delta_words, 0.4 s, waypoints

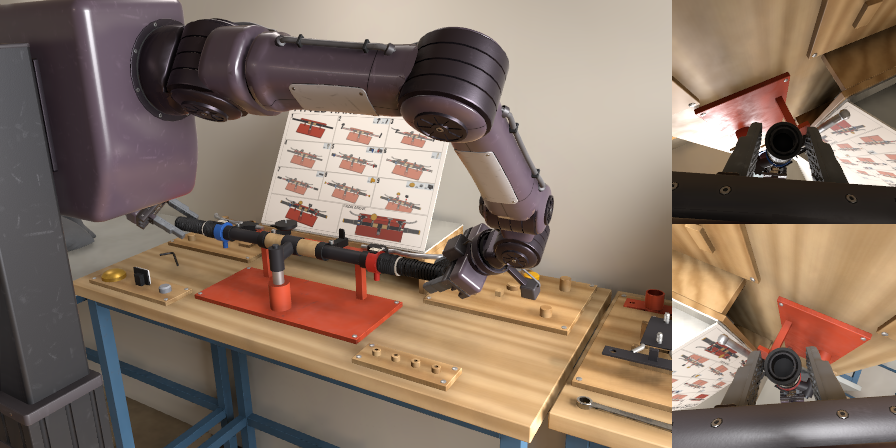R 150 438 998, -48 54 70, -48 50 -72, 42. L -359 437 1342, 82 54 -18, 48 -50 72, 42. Base. Camera 545, -2 32 95, 100 5 0

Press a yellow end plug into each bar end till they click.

R up 1 away 1 L left 1 B500500500
